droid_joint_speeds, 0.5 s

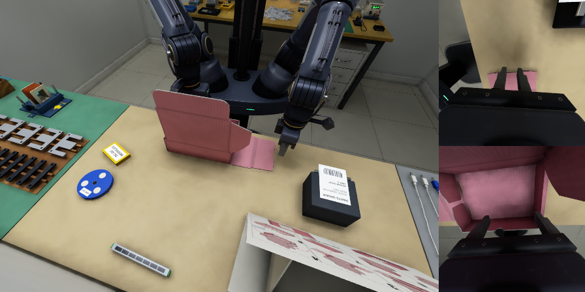R joints 9 21 30 111 -32 59 45, 401 -144 99, 2 4 -100, -10 -99 -4, 98. L joints -23 33 -19 102 -13 50 91, 462 170 46, 0 0 -100, 97 -25 0, 22. Torso joints 430. Base. Camera 906 7 554, -64 -8 -76, -14 99 2

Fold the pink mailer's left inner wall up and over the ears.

[-0.12, 0.34, -0.20, 0.09, -0.33, -0.29, 0.28, 0.11, 0.00, 0.00, 0.00, 0.01, 0.00, -0.01, 0.00, 0.80, 0.000, 0.000, 0.000, 0.000]
